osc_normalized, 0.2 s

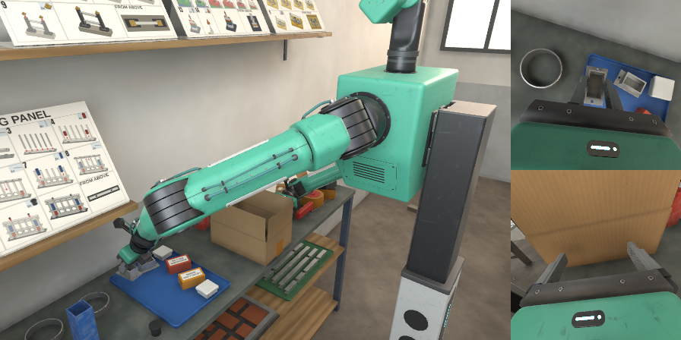R 521 -95 865, -3 98 -22, 100 3 0, 110. L 658 486 882, 55 10 -83, 16 -99 -1, 31. Base. Camera -259 976 1619, 58 -72 -39, -78 -63 1

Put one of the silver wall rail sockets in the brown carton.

[0.001, 0.002, 0.000, 0.000, 0.000, 0.000, -1.00, -0.048, -0.249, 0.126, -0.003, 0.003, -0.014, 0.52, 0.000, 0.000, 0.000]
